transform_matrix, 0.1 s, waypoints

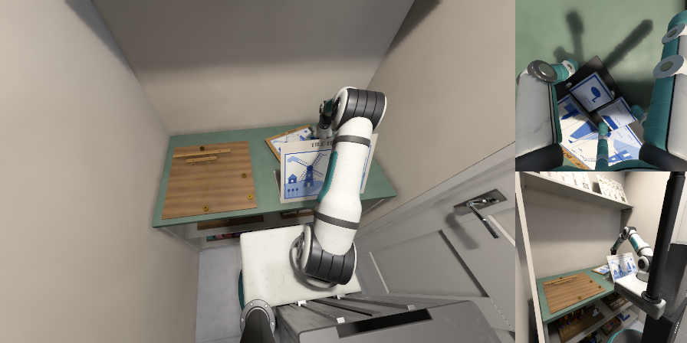R 655 -272 32, 4 -12 -99, -31 94 -12, 112, tips 0 -65 147, 113 -37 129, 34 54 147, -34 54 147, -113 -37 129. Base. Head -8 56. Camera 14 175 778, 55 -7 -83, -13 -99 0
matrix: -0.950 -0.311 0.039 0.655 -0.313 0.942 -0.117 -0.272 0.000 -0.124 -0.992 0.032; gripper: 0.112; thumb: 0.000 -0.065 0.147; index: 0.113 -0.037 0.129; middle: 0.034 0.054 0.147; ring: -0.034 0.054 0.147; little: -0.113 -0.037 0.129
base: 0.000 0.000 0.000
head: -0.135 0.977

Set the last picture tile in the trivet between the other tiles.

matrix: -0.950 -0.311 0.039 0.655 -0.313 0.942 -0.117 -0.272 0.000 -0.123 -0.992 0.032; gripper: 0.115; index: 0.112 -0.037 0.129; middle: 0.034 0.057 0.147; ring: -0.035 0.056 0.147
head: -0.151 0.976
